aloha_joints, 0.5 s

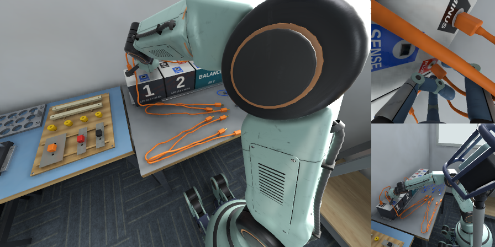R joints -18 10 87 -49 32 59, 673 104 139, 75 -13 -64, 63 -11 77, 38, tips 0 28 102, 24 13 147, -23 13 147. Torso joints 34. Base. Camera 87 180 448, 54 -24 -81, -41 -91 0
[-0.311, 0.166, 1.521, -0.853, 0.553, 1.029, 0.27, 0.000, 0.028, 0.102, 0.024, 0.013, 0.147, -0.023, 0.013, 0.147, 0.034, 0.000, 0.000, 0.000]

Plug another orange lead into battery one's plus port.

[-0.303, 0.212, 1.361, -0.609, 0.720, 0.808, 0.27, 0.000, 0.029, 0.102, 0.023, 0.013, 0.147, -0.023, 0.013, 0.147, 0.034, 0.000, 0.000, 0.000]
